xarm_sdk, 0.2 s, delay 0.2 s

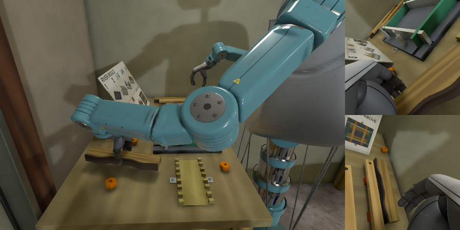R 456 -275 143, 2 0 -100, 97 -26 1, 57, tips 15 11 124, 22 82 126, 4 83 126. L 462 380 55, 0 0 -100, -29 96 0, 38, tips 15 -20 124, 21 -73 125, 4 -74 126. Base. Camera 95 752 431, 42 -81 -41, -89 -46 2
right.set_servo_cartesian([455.6, -275.1, 142.7, 179.2, -0.5, 74.9])
right.set_gripper_position(501)
right.move_thumb(14.7, 10.9, 124.4)
right.move_index(21.6, 82.1, 125.7)
right.move_middle(3.6, 82.8, 125.6)
left.set_servo_cartesian([462.0, 379.6, 55.1, 179.9, 0.0, -163.0])
left.set_gripper_position(339)
left.move_thumb(15.4, -20.1, 124.2)
left.move_index(21.3, -73.1, 125.4)
left.move_middle(3.7, -73.7, 125.6)
base.move(0.0, 0.0, 0.0)

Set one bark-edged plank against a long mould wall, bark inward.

right.set_servo_cartesian([455.4, -275.0, 142.5, 179.2, -0.5, 74.9])
right.set_gripper_position(506)
right.move_thumb(14.8, 10.6, 124.4)
right.move_index(21.5, 82.4, 125.8)
right.move_middle(3.6, 82.9, 125.5)
left.set_servo_cartesian([454.0, 374.4, 59.2, 180.0, 0.0, -163.0])
left.set_gripper_position(208)
left.move_thumb(16.4, -37.8, 120.1)
left.move_index(20.9, -61.3, 123.0)
left.move_middle(3.9, -66.9, 123.9)
base.move(-0.2, 0.0, 0.0)
